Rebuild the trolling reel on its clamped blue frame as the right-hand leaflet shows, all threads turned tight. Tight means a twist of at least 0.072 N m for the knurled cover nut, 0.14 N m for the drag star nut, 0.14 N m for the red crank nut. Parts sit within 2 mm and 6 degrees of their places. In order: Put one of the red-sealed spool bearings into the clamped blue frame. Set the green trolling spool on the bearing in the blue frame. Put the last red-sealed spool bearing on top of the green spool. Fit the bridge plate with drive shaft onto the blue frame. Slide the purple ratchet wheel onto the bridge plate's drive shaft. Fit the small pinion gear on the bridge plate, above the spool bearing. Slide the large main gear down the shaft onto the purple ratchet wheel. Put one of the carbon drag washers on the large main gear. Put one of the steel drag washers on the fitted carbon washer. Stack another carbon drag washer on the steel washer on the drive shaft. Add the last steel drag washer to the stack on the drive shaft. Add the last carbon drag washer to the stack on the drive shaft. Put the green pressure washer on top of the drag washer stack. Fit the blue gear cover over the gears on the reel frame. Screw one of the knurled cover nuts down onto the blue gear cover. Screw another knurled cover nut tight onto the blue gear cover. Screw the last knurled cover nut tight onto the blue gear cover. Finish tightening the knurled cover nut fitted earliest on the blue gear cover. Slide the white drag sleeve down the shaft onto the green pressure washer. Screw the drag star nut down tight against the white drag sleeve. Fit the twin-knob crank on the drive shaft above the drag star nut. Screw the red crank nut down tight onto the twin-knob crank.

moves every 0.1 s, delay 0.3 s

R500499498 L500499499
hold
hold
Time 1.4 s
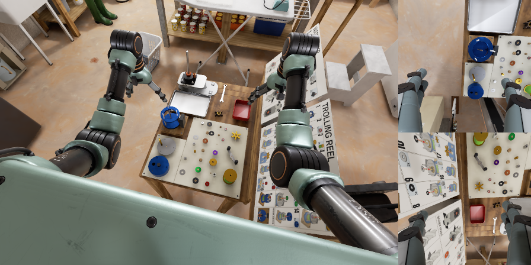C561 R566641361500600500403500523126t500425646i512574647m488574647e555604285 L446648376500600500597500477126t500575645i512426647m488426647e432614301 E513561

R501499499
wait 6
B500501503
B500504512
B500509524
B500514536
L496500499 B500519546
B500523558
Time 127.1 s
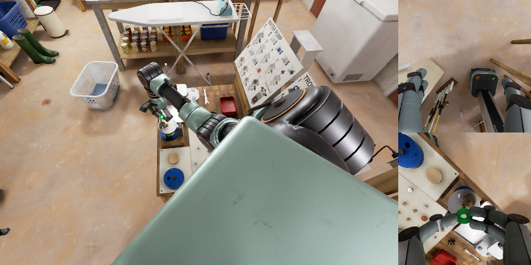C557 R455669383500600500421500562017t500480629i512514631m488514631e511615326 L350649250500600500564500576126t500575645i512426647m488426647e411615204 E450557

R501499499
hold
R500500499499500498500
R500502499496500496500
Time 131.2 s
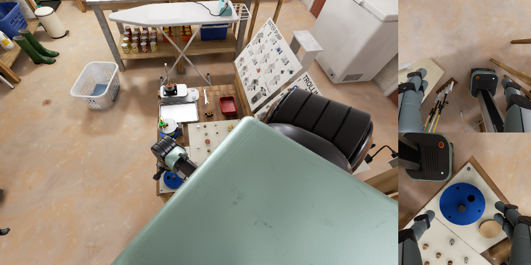C557 R471701325500600500417500555106t500438645i512561646m488561646e531631274 L350649251500600500564500576126t500575645i512426647m488426647e410615206 E450557

hold
hold
R501504500
R501510500
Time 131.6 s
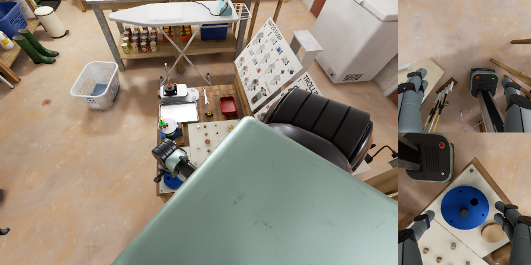C557 R471701324500600500417500555106t500438645i512561646m488561646e531631273 L350649251500600500564500576126t500575645i512426647m488426647e410615205 E450557

R500512500501501500500
R500510500
R501507499
R501504500
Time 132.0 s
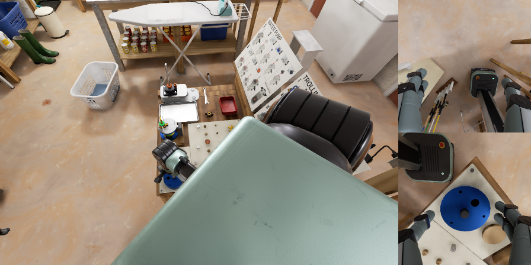C557 R471704324500600500417500555106t500438645i512561646m488561646e531631274 L350649251500600500564500576126t500575645i512426647m488426647e410615205 E450557

hold
hold
hold
Rt500511500i500491500m500491500
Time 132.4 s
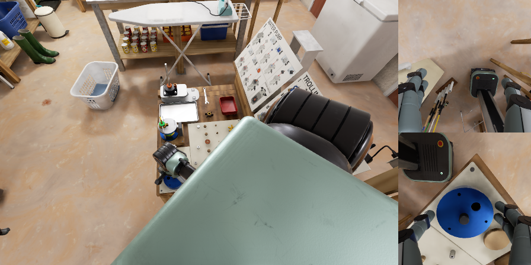C557 R471707324500600500417500556106t500438645i512561646m488561646e531631274 L350649251500600500564500576126t500575645i512426647m488426647e410615205 E450557

Rt500514500i500488500m500487500
Ri500488500m500488500
Rt500499500i500500501m500500501
Rt500503501i500498501m500498501
Rt500508501i500495501m500495501
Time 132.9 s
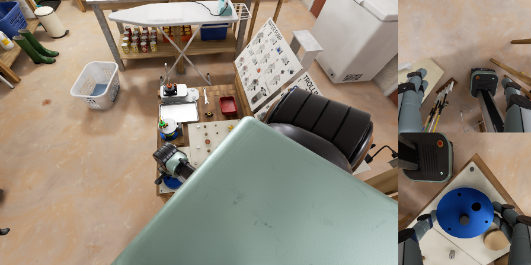C557 R471707324500600500417500556090t500446646i512553647m488553647e531631274 L350649251500600500564500576126t500575645i512426647m488426647e410615205 E450557

Rt500509501m500493501
Rt500512500i500491500m500490500
R501495499
R501487499i500491500
R501475503
R499464508
R497457518
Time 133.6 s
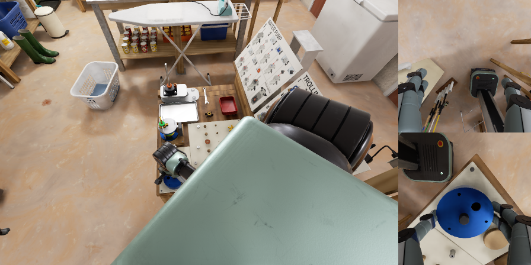C557 R471703324500600500417500556087t500447646i512552647m488552647e531631273 L350649251500600500564500576126t500575645i512426647m488426647e410615205 E450557

R495453531
R494453542
R493457548
R491460553
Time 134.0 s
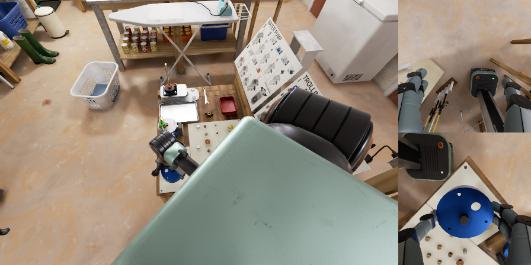C557 R469688332500600501417500556087t500447646i512552647m488551647e530632280 L350649251500600500564500576126t500575645i512426647m488426647e410615206 E450557

R491465553
R491468554
R491471557
R491476556
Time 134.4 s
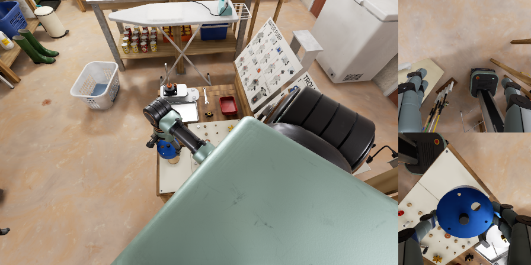C557 R466672352500600500417500556087t500447646i512552647m488551647e526629302 L350649251500600500564500576126t500575645i512426647m488426647e410615205 E450557

R491482554
R493491543
R496500530
R498505515
